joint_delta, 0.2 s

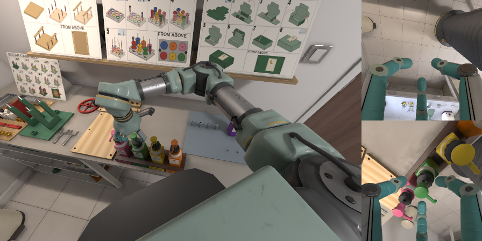R joints 83 13 -87 107 -144 116 80, 459 8 225, 17 -1 -99, -88 44 -16, 58, tips 0 -38 147, 31 18 147, -31 19 147. L joints 14 130 14 103 -93 133 -117, 269 426 584, 0 0 -100, 5 -100 0, 40, tips 0 28 146, 24 -14 146, -24 -14 146. Torso joints 462. Head -25 50. Camera 95 -30 693, 58 -28 -77, -43 -90 0

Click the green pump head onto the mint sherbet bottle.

R532549529517563520454527t500488500i513508499m488507500 L500500501501500500501501t500500500i500500500m500500500
